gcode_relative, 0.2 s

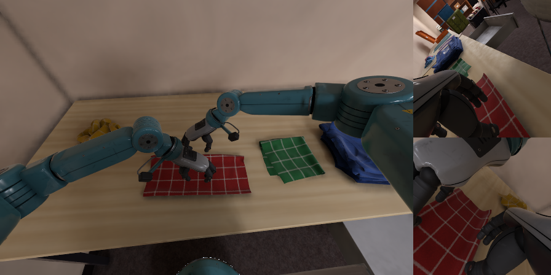R 507 -12 867, 0 -2 -100, 8 100 -2, 43, tips 15 18 124, 21 76 126, 4 76 125. L 393 -1 867, 0 -1 -100, 8 100 -1, 43, tips 15 -18 124, 21 -76 126, 4 -76 125. Base. Head -6 49. Camera 158 -8 1329, 66 -7 -75, -10 -99 0

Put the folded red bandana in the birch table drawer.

T1 G91 G1 X-2.7 Y1.0 Z-17.0 A0.0 B0.0 C0.0 S43.3
T2 G91 G1 X0.3 Y1.0 Z-16.7 A0.0 B0.0 C0.0 S43.3
M100 (base) 0.3 0.3 0.0
